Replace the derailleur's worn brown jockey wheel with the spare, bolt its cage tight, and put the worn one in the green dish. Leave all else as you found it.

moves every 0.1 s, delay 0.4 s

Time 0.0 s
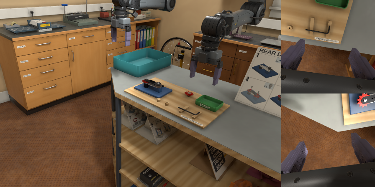C527 R477578541500600500573500432094e540530606 L569592461500600500573500432094e632532525

hold
B504498500
B515492500
B528485500
B539479500
B546475500
B549473500
B546475500
B538480500
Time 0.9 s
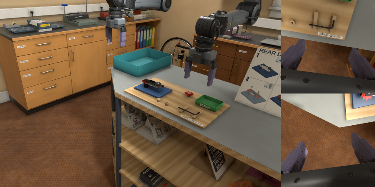C527 R468578537500600500573500432094e533530603 L560593458500600500573500432094e625532523

B526486500
B512493500
hold
hold
hold
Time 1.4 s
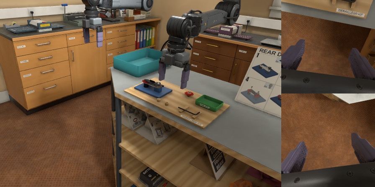C527 R442578529500600500573500432094e506530594 L533592449500600500573500432094e599532514

hold
hold
hold
R500501500 L500501500
R500507500e500507500 L500507500e500507500
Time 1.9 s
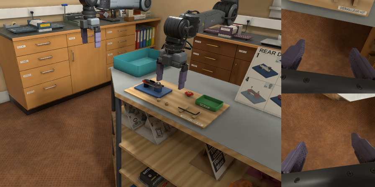C527 R441578528500600500573500432094e503530593 L532592448500600500573500432094e596532513

R500514500e500515500 L500514500e500515500
R501517500e500519500 L501517501e500519500
R500514500e500515500 L500514500e500516500
R500508500e500508500 L499508500e500508500
hold
L500500499
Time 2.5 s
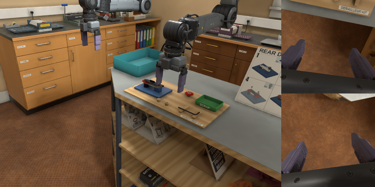C527 R441583528500600500573500432094e503533594 L532597448500600500573500432094e595535513

hold
hold
R506501502500510500460 L506504503500509500482
R513501504500521500460 L513509506500520500500
R521502506500532500460 L521515510500530500500
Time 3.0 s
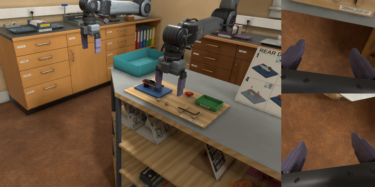C527 R441585528500600500573500432094e503537594 L532600448500600500573500432094e595539513

R525502507500540500500 L524519512500537500500
R527502508500543500460 L526520513500541500500
R527502507500543499460 L527520513500542500500
R527502507500544499466 L527520512500541500500
R527502507500544500500 L527520512500541500500
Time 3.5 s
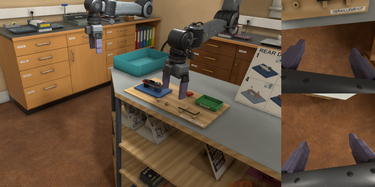C527 R447586530500600500542500409077e506539597 L538605451500600500545500411092e600541516

R527503508500544500500 L526519512501541500500
R527503508500544499500 L524518511501538500500
R527502507500543499500 L518514509500529500500
R525501506500540500500 L513510507500519500500
R519502506501532500500 L506504503500510500500
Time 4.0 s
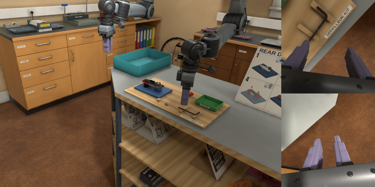C527 R464587535500600500453499412022e509543608 L555617459500600500459500409076e615545521

R513501504500522500500
R506500501500511500500
hold
hold
hold
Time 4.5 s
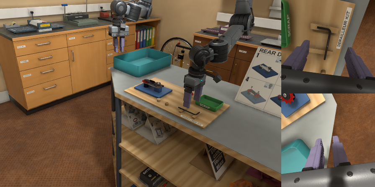C527 R476588538499600499408499460022e507543615 L561621462500600500432500427076e621545520

L498507502500500500460
L496514503500500500460
L496517504500500500460
L496517504
L497518503500500500460
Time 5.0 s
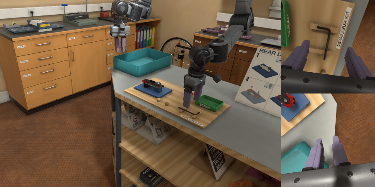C527 R476588538500600500407500462022e506543615 L561621462500600500432500427076e621545520

L498518501500500500471
L499514500
L500509500
hold
hold
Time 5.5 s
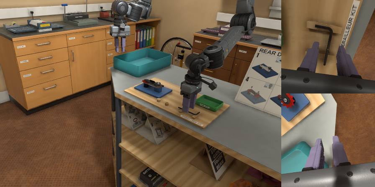C527 R476588538500600500407500462022e507543615 L559631464501600500432500427036e621544516

L500500500500500501476
hold
hold
hold
hold
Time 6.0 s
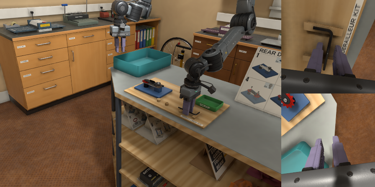C527 R476588538500600500407500462022e507543615 L558635464500600500432500427010e621543514

hold
L499486501
L495471503498500502500
R500500500500500499500 L484465511491503508500
L471465521485506514500e539500517
L461472529481508519500e548493501
L454480534480509523500e545487484
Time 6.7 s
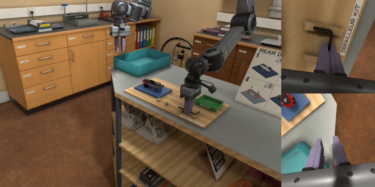C527 R476588538500600500407500462022e507543615 L558632464499600500432500427004e621544515

L453484537480509526500e531488481
L454484539480509527500e513494492
L454483539479509527500e498502506
L454481538479509528500e488507516
L455480539481509529500
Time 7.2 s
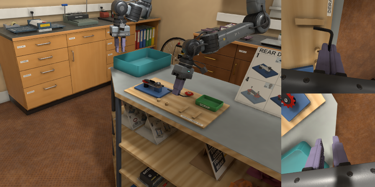C527 R476588538501600500407501462022e507543615 L542616475471592475430461440004e640541518

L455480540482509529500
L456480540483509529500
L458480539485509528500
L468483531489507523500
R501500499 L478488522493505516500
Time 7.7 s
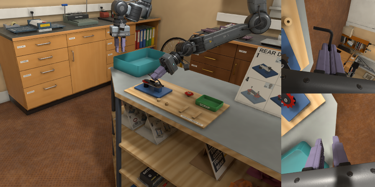C527 R476588538501600500407501462022e507543615 L516606496426552457456414473004e638543521

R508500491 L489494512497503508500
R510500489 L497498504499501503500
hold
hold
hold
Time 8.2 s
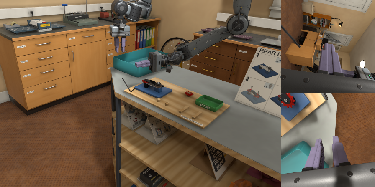C527 R476588538501600500407500462022e507543615 L497597515408503462497400499000e620546532

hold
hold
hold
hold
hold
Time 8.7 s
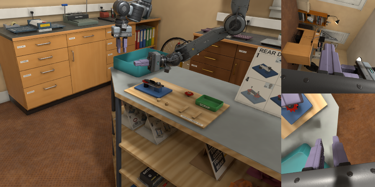C527 R479588535501600500407500462022e507543613 L496596516407500462500400500000e618546533

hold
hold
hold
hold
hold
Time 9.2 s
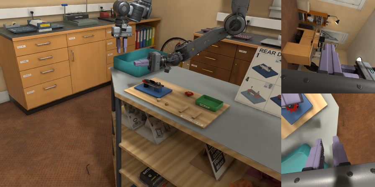C527 R479588535501600500407501462022e507543613 L496596516407500462500400500000e618546533

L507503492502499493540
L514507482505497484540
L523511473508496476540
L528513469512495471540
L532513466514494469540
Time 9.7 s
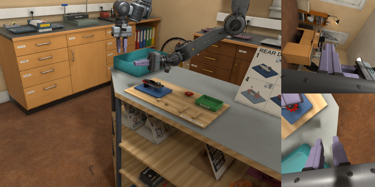C527 R479588535501600500407501462022e507543613 L496596516407500462500400500000e618546533

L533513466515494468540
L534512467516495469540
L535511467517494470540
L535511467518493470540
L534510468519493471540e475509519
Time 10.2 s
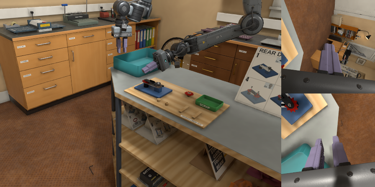C527 R479588535501600500407501462022e507543613 L509602501422547459457412481000e634543521

L534508469520493472540e454514535
L535509473520493473536e440511532
L528507481517494479500e446504517
L518505489513496486500
L509503496507498492500
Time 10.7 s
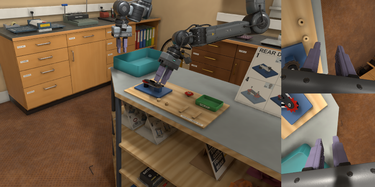C527 R479588535501600500407500462022e507543613 L528607482466591476423458453040e633543517

L502502500
L500501501501500499500
hold
hold
hold
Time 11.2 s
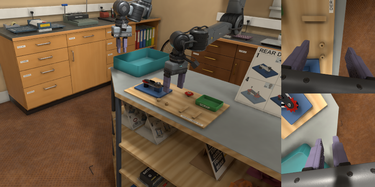C527 R479588535501600500407500462022e507543613 L541610473500600500420499440076e611545525

hold
B500499500
B500495500
B500488500
B500481500
B500474500
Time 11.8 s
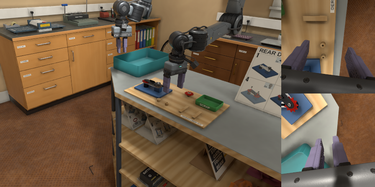C527 R479588535501600500407501462022e507543613 L541610473500600500420500440076e610545525

B500468500
B500462500
B500457500
B501452500
B501447500
